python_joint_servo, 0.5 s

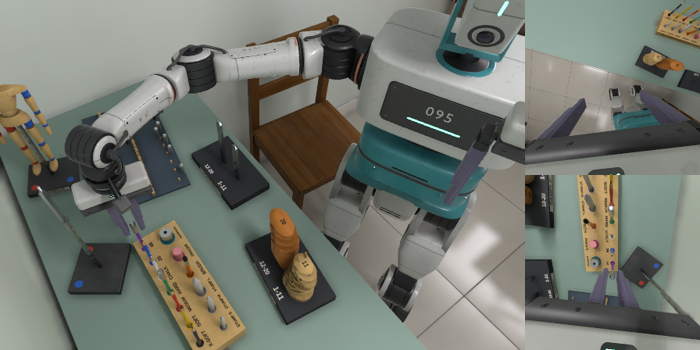R joints 84 55 -71 64 -100 102 -49, 537 -465 145, -1 -1 -100, 83 -55 0, 21. L joints 152 29 -111 93 143 -100 59, 349 128 418, 0 0 -100, 0 -100 0, 128. Torso joints 357. Base. Camera 761 -12 884, -52 -31 -80, -51 86 0
right.servo_j([1.473, 0.955, -1.244, 1.119, -1.739, 1.776, -0.851])
right.gripper.move(0.021)
left.servo_j([2.652, 0.498, -1.942, 1.624, 2.498, -1.752, 1.030])
left.gripper.move(0.128)
torso.move(0.357)
base.move(0.000, 0.000, 0.000)

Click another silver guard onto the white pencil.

right.servo_j([1.444, 1.154, -1.181, 1.108, -1.597, 1.829, -1.035])
